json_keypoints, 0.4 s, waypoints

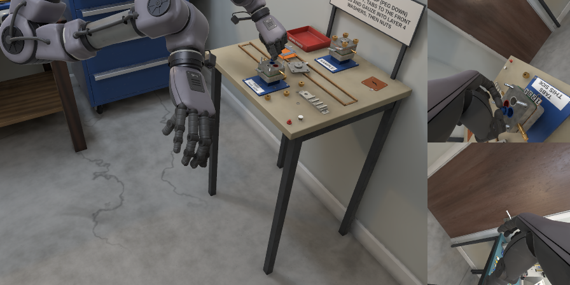R 339 -368 291, -13 -48 -87, 90 -42 10, 96, tips 15 -12 123, 26 105 124, 5 106 125, -16 106 122, -40 102 103. L 222 351 95, 27 21 -94, -80 59 -10, 0, tips 15 -36 109, 21 -52 110, 5 -45 63, -12 -42 56, -28 -40 51. Base. Camera 670 -828 797, -37 65 -66, 85 52 3
{"right": {"points": [354.2, -310.3, 394.8, 286.3, -344.0, 285.1, 391.2, -392.1, 296.3], "thumb": [15.0, -12.1, 123.1], "index": [25.9, 105.4, 124.4], "middle": [5.0, 106.3, 125.3], "ring": [-16.1, 106.2, 121.7], "little": [-39.7, 102.0, 103.2]}, "left": {"points": [189.3, 325.8, 207.9, 213.7, 357.3, 94.3, 229.7, 345.4, 96.2], "thumb": [14.9, -36.3, 109.0], "index": [21.3, -52.5, 110.1], "middle": [5.0, -44.6, 63.1], "ring": [-11.7, -42.2, 56.2], "little": [-27.7, -39.9, 51.4]}, "base": [0.0, 0.0, 0.000]}

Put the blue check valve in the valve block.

{"right": {"thumb": [15.0, -12.0, 123.1]}, "left": {"points": [189.4, 325.8, 197.8, 213.8, 357.2, 84.2, 229.8, 345.3, 86.1], "thumb": [17.7, -50.8, 100.6], "index": [20.4, -38.9, 100.7], "middle": [5.0, -44.7, 63.1], "ring": [-11.6, -42.2, 56.2], "little": [-27.5, -40.0, 51.3]}, "base": [-0.1, 0.1, 0.000]}
